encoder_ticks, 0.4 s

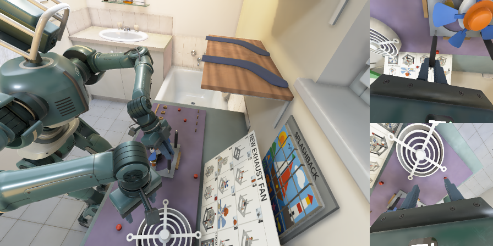R joints 118 52 -112 82 -73 93 62, 510 -344 182, -1 0 -100, -58 -82 0, 63. L joints 106 -4 -102 75 -101 68 -110, 542 -126 149, 51 -13 -85, 25 97 0, 13. Torso joints 327. Base. Camera 622 -532 675, -6 75 -66, 99 15 7
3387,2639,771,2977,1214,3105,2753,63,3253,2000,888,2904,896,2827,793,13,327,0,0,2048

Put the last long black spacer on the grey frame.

3387,2639,771,2977,1214,3105,2753,63,3220,1998,862,2912,864,2798,820,28,327,0,0,2048
